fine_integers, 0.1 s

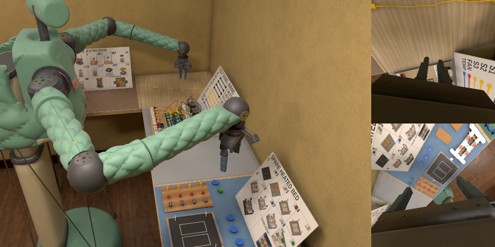R 729 -595 434, 0 0 -100, -65 -76 0, 110. L 773 586 172, 1 2 -100, 88 -47 0, 22. Base. Camera 379 -1513 1246, 16 81 -56, 98 -19 2
72942,-59511,43391,-29499,10794,14,11000,77330,58647,17213,-26829,-16196,-346,2169,0,0,0

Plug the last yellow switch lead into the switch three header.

72956,-59494,43384,-29502,10793,19,11000,79990,59963,16539,-24961,-20317,1558,2169,7,2,3
